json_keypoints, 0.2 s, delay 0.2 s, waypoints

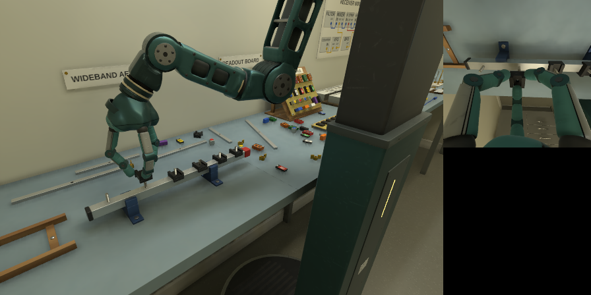R 169 408 98, -14 4 -99, -48 -87 3, 28, tips 0 -22 152, 20 12 152, -18 10 151. Base. Camera -291 555 368, 71 -56 -44, -62 -78 0
{"arm": {"points": [186.0, 402.8, 216.6, 180.5, 428.9, 97.2, 157.4, 387.3, 98.7], "thumb": [0.0, -22.5, 151.7], "index": [20.2, 11.7, 151.6], "middle": [-17.7, 10.2, 151.3]}, "base": [0.0, 0.0, 0.000]}

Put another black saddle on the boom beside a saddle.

{"arm": {"points": [189.9, 400.5, 209.8, 180.6, 419.8, 90.6, 165.0, 391.7, 91.6], "thumb": [0.0, -18.5, 150.7], "index": [14.3, 6.2, 149.6], "middle": [-15.0, 8.4, 150.3]}}
